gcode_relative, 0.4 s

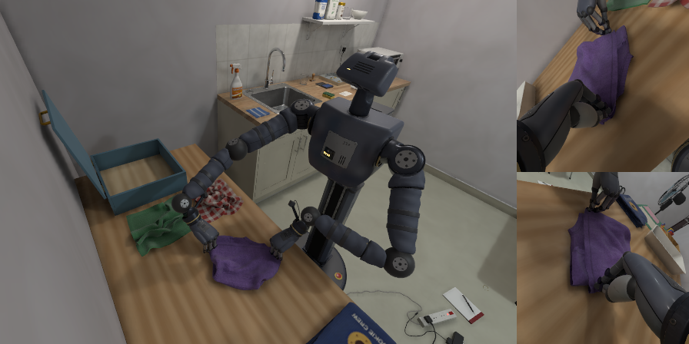R 604 -178 826, -2 5 -100, -29 96 5, 0, tips 13 47 122, 21 45 124, 4 47 125, -12 47 122, -28 49 109. L 416 16 818, 0 0 -100, -93 36 0, 0, tips 13 -48 123, 22 -52 126, 4 -48 125, -12 -47 121, -28 -49 109. Base. Camera 931 331 1690, -58 -53 -62, -72 69 9

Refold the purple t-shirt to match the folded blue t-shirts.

T1 G91 G1 X0.8 Y-0.1 Z4.1
T1 M100 (thumb) -0.8 -0.4 0.9
T2 G91 G1 X1.1 Y0.3 Z4.3
T2 M100 (thumb) 0.1 1.0 0.2
